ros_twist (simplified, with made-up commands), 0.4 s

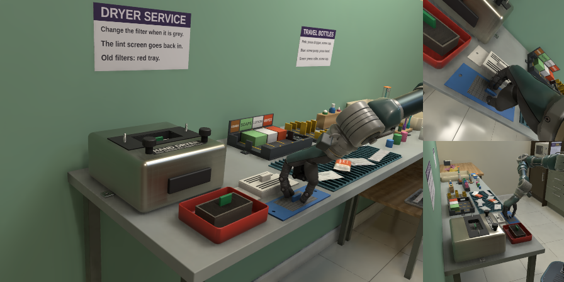R 333 -389 19, 0 0 -100, 83 -56 0, 22, tips 14 28 124, 24 65 125, 6 65 125, -10 40 66, -21 39 59. Base. Camera 404 398 372, 17 -94 -30, -98 -20 8

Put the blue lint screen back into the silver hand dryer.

twist: {linear: {x: -0.001, y: 0.000, z: 0.001}, angular: {x: 0.00, y: 0.00, z: 0.00}}
gripper: {position: 0.014}
thumb: {thumb_x: 0.001, thumb_y: 0.011, thumb_z: 0.000}
index: {index_x: 0.000, index_y: -0.010, index_z: 0.000}
middle: {middle_x: 0.000, middle_y: -0.010, middle_z: 0.000}
ring: {ring_x: 0.000, ring_y: 0.000, ring_z: 0.000}
little: {little_x: 0.000, little_y: 0.000, little_z: 0.000}
cmd_vel: {linear: {x: 0.000, y: 0.000}, angular: {z: 0.000}}
